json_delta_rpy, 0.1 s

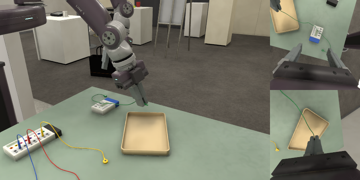R 648 -30 99, 33 14 -93, 47 84 29, 4. L 481 129 141, -1 -42 -91, -100 9 -3, 85. Camera 856 -629 424, -33 85 -41, 93 36 -1

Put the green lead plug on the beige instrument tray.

{"right": {"position": {"x": 3.1, "y": -0.9, "z": -14.9}, "rotation": {"roll": -0.3, "pitch": -0.1, "yaw": -0.4}, "grip": 0.00}, "left": {"position": {"x": 0.0, "y": -0.1, "z": 0.0}}}
